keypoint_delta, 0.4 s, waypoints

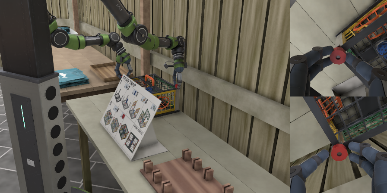R 186 630 1705, -1 100 3, -9 -3 100, 36, tips 0 -27 145, 12 26 146, -12 26 146. L -136 630 1861, -2 100 1, 95 3 -30, 19, tips 0 19 145, 12 -17 146, -12 -17 146. Base. Camera 1582, 0 38 92, 100 0 0

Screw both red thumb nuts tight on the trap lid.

R500500500500500495500500504t500499500i500500500m500500500 L500499499484499502515500499t500478491i500515494m500516493 B500500500
